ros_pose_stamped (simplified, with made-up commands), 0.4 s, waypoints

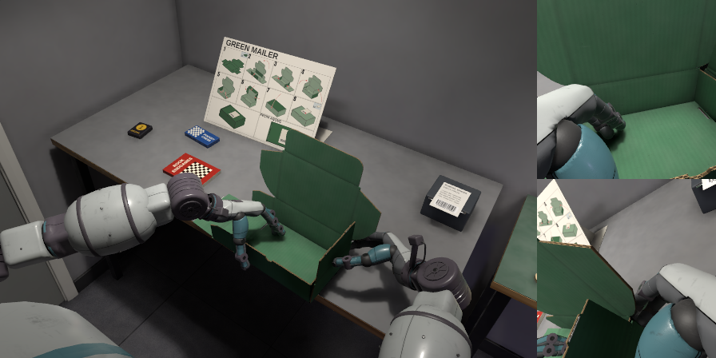R 724 -133 81, -27 88 -39, 94 16 -31, 90, tips 21 2 153, 30 112 155, 6 114 154. L 649 63 31, -2 -48 -88, -100 3 1, 119, tips 22 10 151, 30 -130 154, 6 -129 155. Base. Camera 51 -365 900, 62 43 -66, 58 -82 2
right_pose: {position: {x: 0.7239, y: -0.1334, z: 0.0811}, orientation: {x: -0.601, y: -0.579, z: -0.246, w: 0.493}}
right_gripper: {position: 0.0902}
right_thumb: {thumb_x: 0.0209, thumb_y: 0.0024, thumb_z: 0.1531}
right_index: {index_x: 0.0299, index_y: 0.1124, index_z: 0.1546}
right_middle: {middle_x: 0.0058, middle_y: 0.1136, middle_z: 0.1544}
left_pose: {position: {x: 0.6489, y: 0.0630, z: 0.0313}, orientation: {x: 0.676, y: -0.695, z: 0.168, w: 0.180}}
left_gripper: {position: 0.1190}
left_thumb: {thumb_x: 0.0220, thumb_y: 0.0101, thumb_z: 0.1511}
left_index: {index_x: 0.0298, index_y: -0.1296, index_z: 0.1535}
left_middle: {middle_x: 0.0058, middle_y: -0.1289, middle_z: 0.1545}
base: {forward: 0.0000, left: 0.0000, turn_left: 0.000}

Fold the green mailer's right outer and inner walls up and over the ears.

right_pose: {position: {x: 0.7258, y: -0.1216, z: 0.0895}, orientation: {x: -0.705, y: -0.480, z: -0.243, w: 0.462}}
right_gripper: {position: 0.0887}
right_thumb: {thumb_x: 0.0224, thumb_y: 0.0030, thumb_z: 0.1532}
right_index: {index_x: 0.0302, index_y: 0.1118, index_z: 0.1545}
right_middle: {middle_x: 0.0059, middle_y: 0.1123, middle_z: 0.1544}
left_pose: {position: {x: 0.6466, y: 0.0626, z: 0.0236}, orientation: {x: 0.679, y: -0.691, z: 0.156, w: 0.191}}
left_gripper: {position: 0.1164}
left_thumb: {thumb_x: 0.0226, thumb_y: 0.0090, thumb_z: 0.1515}
left_index: {index_x: 0.0304, index_y: -0.1292, index_z: 0.1533}
left_middle: {middle_x: 0.0028, middle_y: -0.1266, middle_z: 0.1555}
base: {forward: 0.0001, left: 0.0000, turn_left: 0.000}
